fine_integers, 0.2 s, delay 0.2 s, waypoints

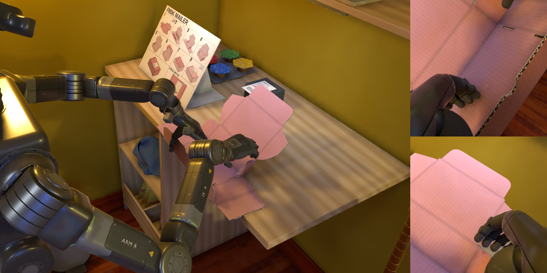R 611 -61 983, 38 22 -90, 91 9 41, 52, tips 15 13 124, 21 80 125, 4 80 125, -12 80 122, -27 81 109. L 535 117 924, -14 4 -99, -88 46 15, 80, tips 15 1 124, 21 -94 125, 4 -94 125, -12 -95 121, -28 -96 107. Base. Camera -66 -849 1797, 47 67 -58, 83 -55 4
61142,-6050,98288,19200,22055,6491,5203,1498,1319,12437,2069,8013,12529,411,8032,12527,-1232,8046,12162,-2750,8145,10939,53541,11725,92402,15783,-25944,-1728,7962,1506,51,12425,2088,-9408,12542,408,-9413,12471,-1248,-9472,12146,-2772,-9575,10662,0,0,0

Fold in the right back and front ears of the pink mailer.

57537,-6066,99288,19185,22038,6537,1845,1501,3052,12441,2070,6357,12531,411,6370,12527,-1233,6391,12166,-2756,6558,10934,53298,11904,91009,15624,-25639,-2234,8777,1504,95,12362,2105,-9461,12527,307,-11124,12474,-1253,-9480,12147,-2767,-9602,10712,-57,-21,9
